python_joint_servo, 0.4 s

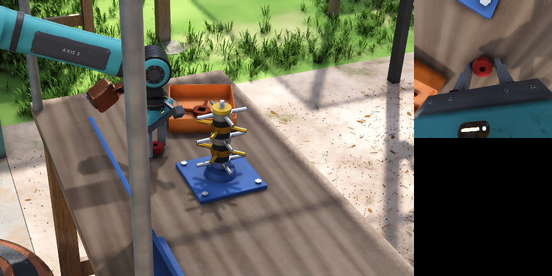R joints 13 -5 115 0 70 -141, 575 -120 18, 0 0 -100, -79 -61 0, 50. Camera 103 -1528 951, 34 78 -52, 92 -40 1
arm.servo_j([0.228, -0.085, 2.000, -0.003, 1.225, -2.457])
arm.gripper.move(0.050)

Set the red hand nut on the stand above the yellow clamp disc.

arm.servo_j([0.228, -0.083, 2.000, -0.003, 1.223, -2.456])
arm.gripper.move(0.026)
